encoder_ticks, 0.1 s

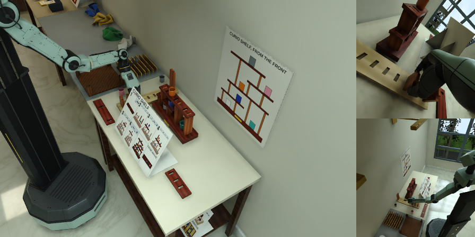R joints -68 27 51 -36 -89 109, 394 445 865, 0 0 -100, 81 -59 0, 31, tips 19 21 148, 19 90 150, 8 52 80, -13 49 71. Torso joints 834. Base. Camera 1157 -763 2111, -25 65 -72, 92 39 4
1274,2351,2632,1641,1038,3283,31,19,21,148,19,90,150,8,52,80,-13,49,71,834,0,0,2048

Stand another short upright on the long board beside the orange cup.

1274,2350,2638,1641,1035,3280,16,21,42,144,22,69,146,8,52,77,-13,50,69,834,0,0,2048
